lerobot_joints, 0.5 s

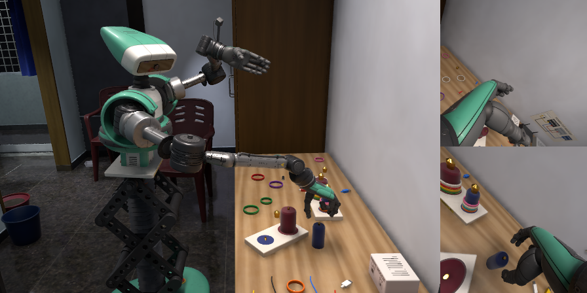R joints 81 46 -90 64 79 -41 10, 661 -302 128, 1 0 -100, 98 20 0, 61, tips 15 9 124, 24 85 125, 7 85 125, -10 40 66, -21 39 60. L joints 108 30 -63 118 -128 85 -21, 459 -63 611, 50 -84 -20, -80 -54 26, 96, tips 15 12 123, 21 -106 124, 4 -106 125, -13 -107 122, -28 -104 102. Torso joints 304. Base. Camera 397 -1356 742, -5 94 -33, 100 4 -4
{"right_j1.pos": 80.7, "right_j2.pos": 45.9, "right_j3.pos": -89.8, "right_j4.pos": 64.0, "right_j5.pos": 79.1, "right_j6.pos": -40.9, "right_j7.pos": 10.2, "right_grip.pos": 63, "right_thumb_x.pos": 14.9, "right_thumb_y.pos": 9.0, "right_thumb_z.pos": 124.1, "right_index_x.pos": 23.8, "right_index_y.pos": 84.5, "right_index_z.pos": 125.3, "right_middle_x.pos": 6.7, "right_middle_y.pos": 85.3, "right_middle_z.pos": 125.4, "right_ring_x.pos": -9.7, "right_ring_y.pos": 40.2, "right_ring_z.pos": 66.2, "right_little_x.pos": -21.2, "right_little_y.pos": 39.0, "right_little_z.pos": 59.7, "left_j1.pos": 108.0, "left_j2.pos": 29.8, "left_j3.pos": -62.8, "left_j4.pos": 118.0, "left_j5.pos": -128.3, "left_j6.pos": 84.6, "left_j7.pos": -21.2, "left_grip.pos": 100, "left_thumb_x.pos": 15.0, "left_thumb_y.pos": 12.0, "left_thumb_z.pos": 123.1, "left_index_x.pos": 21.1, "left_index_y.pos": -105.7, "left_index_z.pos": 124.2, "left_middle_x.pos": 4.0, "left_middle_y.pos": -106.2, "left_middle_z.pos": 125.3, "left_ring_x.pos": -12.6, "left_ring_y.pos": -106.9, "left_ring_z.pos": 121.5, "left_little_x.pos": -28.1, "left_little_y.pos": -104.4, "left_little_z.pos": 102.2, "t1.pos": 303.6, "forward.pos": 0.0, "left.pos": 0.0, "turn_left.pos": 0.0}

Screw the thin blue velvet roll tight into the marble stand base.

{"right_j1.pos": 77.3, "right_j2.pos": 44.3, "right_j3.pos": -89.7, "right_j4.pos": 61.3, "right_j5.pos": 78.6, "right_j6.pos": -37.6, "right_j7.pos": 9.5, "right_grip.pos": 64, "right_thumb_x.pos": 15.0, "right_thumb_y.pos": 8.8, "right_thumb_z.pos": 124.1, "right_index_x.pos": 23.9, "right_index_y.pos": 84.7, "right_index_z.pos": 125.3, "right_middle_x.pos": 6.8, "right_middle_y.pos": 85.6, "right_middle_z.pos": 125.4, "right_ring_x.pos": -9.8, "right_ring_y.pos": 39.5, "right_ring_z.pos": 66.1, "right_little_x.pos": -20.6, "right_little_y.pos": 38.6, "right_little_z.pos": 59.8, "left_j1.pos": 108.0, "left_j2.pos": 29.8, "left_j3.pos": -62.8, "left_j4.pos": 118.0, "left_j5.pos": -128.3, "left_j6.pos": 84.5, "left_j7.pos": -21.2, "left_grip.pos": 100, "left_thumb_x.pos": 15.0, "left_thumb_y.pos": 12.0, "left_thumb_z.pos": 123.1, "left_index_x.pos": 21.1, "left_index_y.pos": -105.6, "left_index_z.pos": 124.2, "left_middle_x.pos": 4.0, "left_middle_y.pos": -106.2, "left_middle_z.pos": 125.3, "left_ring_x.pos": -12.6, "left_ring_y.pos": -106.9, "left_ring_z.pos": 121.5, "left_little_x.pos": -28.1, "left_little_y.pos": -104.4, "left_little_z.pos": 102.2, "t1.pos": 303.5, "forward.pos": 0.2, "left.pos": 0.0, "turn_left.pos": 0.0}
